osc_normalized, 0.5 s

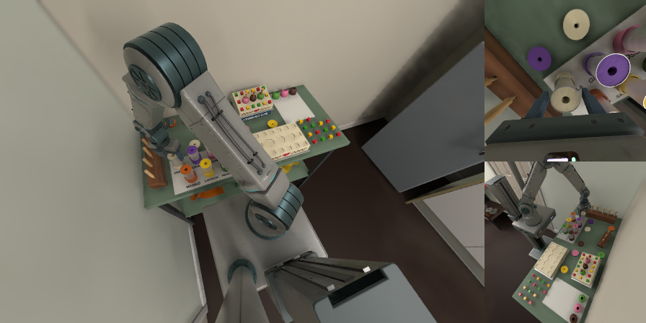R 449 291 88, 0 -1 -100, -52 -86 1, 65. Base. Camera -15 128 734, 45 -17 -88, -35 -94 0

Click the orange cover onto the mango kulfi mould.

[0.027, -0.003, 0.184, -0.001, 0.000, 0.014, -0.36, 0.000, 0.000, 0.000]
